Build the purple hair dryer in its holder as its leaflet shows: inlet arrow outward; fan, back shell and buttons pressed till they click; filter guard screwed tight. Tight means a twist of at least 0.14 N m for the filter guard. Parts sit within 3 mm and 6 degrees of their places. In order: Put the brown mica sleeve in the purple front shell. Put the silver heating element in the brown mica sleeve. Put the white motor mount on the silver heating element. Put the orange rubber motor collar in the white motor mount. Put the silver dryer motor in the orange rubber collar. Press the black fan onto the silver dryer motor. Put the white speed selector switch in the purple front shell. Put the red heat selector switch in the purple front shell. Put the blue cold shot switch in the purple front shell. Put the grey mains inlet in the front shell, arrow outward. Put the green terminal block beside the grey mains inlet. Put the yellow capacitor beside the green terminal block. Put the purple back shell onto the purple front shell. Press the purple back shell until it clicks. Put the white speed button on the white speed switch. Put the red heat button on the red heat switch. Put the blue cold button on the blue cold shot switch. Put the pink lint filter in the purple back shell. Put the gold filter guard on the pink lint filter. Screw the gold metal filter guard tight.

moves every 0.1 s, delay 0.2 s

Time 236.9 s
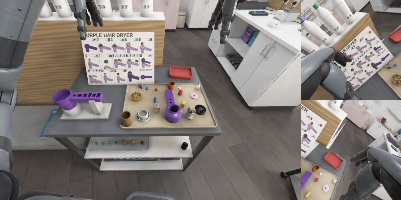C548 R554535359500600500511500599096t517487622i529606624m506607625r482607621e608533283 L450536365500600499490499401096t517513622i529394623m506393625r482393621e399554302

hold
B500500502
B500500507
B500500514
B500500523
R498500500 L498500500 B500500530
B500500536
B500500541
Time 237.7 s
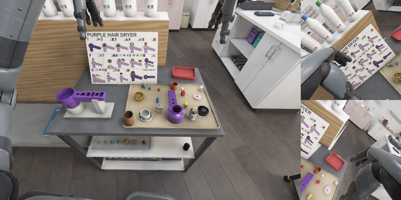C548 R554535359500600500511500599096t517487622i529606624m506607625r482607621e608533283 L450536365500600499490499401096t517513622i529394623m506393625r482393621e399554302

R499499500 L499500499 B500500547
B500500554
B500500560
B500500565
B500500568
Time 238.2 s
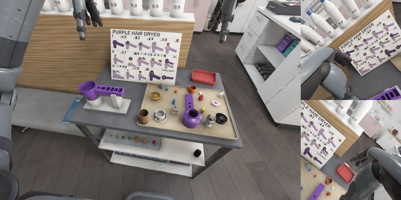C548 R554535360500600500511500599096t517487622i529606624m506607625r482607621e606533286 L450536365500600499490499401096t517513622i529394623m506393625r482393621e397554300

R499500500 L499499499 B500500572
B500500576
B500500580
L499500500 B500500582
B500500584
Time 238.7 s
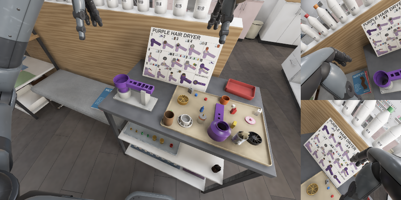C548 R554536360500600500511500599096t517487622i529606624m506607625r482607621e608533283 L449536365500600499490499401096t517513622i529394623m506393625r482393621e399554302

B500500585
B500500587
R500499499 B500500588
B500500587
B500500585
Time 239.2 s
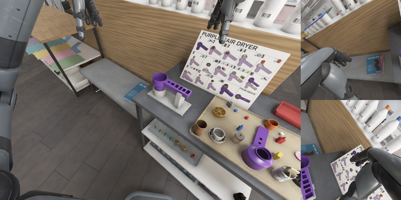C548 R554535360500600500511500599096t517487622i529606624m506607625r482607621e605533287 L449536365500600499490499401096t517513622i529394623m506393625r482393621e396554299

B500500584
B500500581
B500500578
B500500574
B500500570
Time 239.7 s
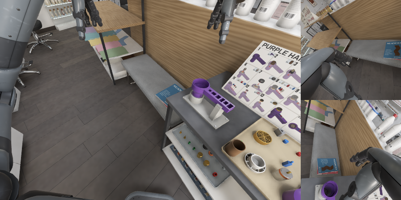C548 R554535360500600500511500599096t517487622i529606624m506607625r482607621e608533283 L449536365500600499490499401096t517513622i529394623m506393625r482393621e399554302

B500500565
R501500499 L501500499 B500500561
B500500556
B500500550
L501499500 B500500544
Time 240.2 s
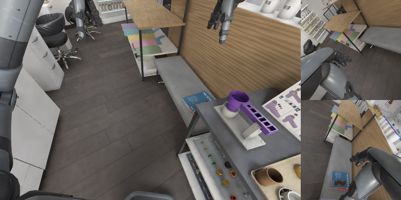C548 R554535360500600500511500599096t517487622i529606623m506607625r482607621e608533283 L449536365500600499490499401096t517513622i529394623m506393625r482393621e399554302

B500500538
B500500531
R502500499 L501500500 B500500524
B500500516
L502500500 B500500509
